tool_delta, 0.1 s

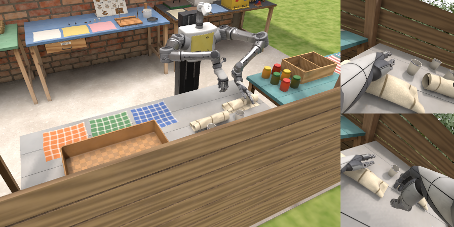R 371 1031 1585, 0 100 0, 42 0 -91, 32, tips 15 26 134, 25 75 135, 6 75 135, -11 76 131. L 493 1120 1574, -48 60 -64, -79 3 62, 40, tips 30 -104 101, 29 -155 104, 5 -166 110, -19 -156 105. Base. Camera 1188, 0 62 78, 100 0 0

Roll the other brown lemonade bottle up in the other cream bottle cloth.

R500500500t500500500i500501500r500500500 L507516483500501500501t500500501i500500500m500500500r500499499 B500500500
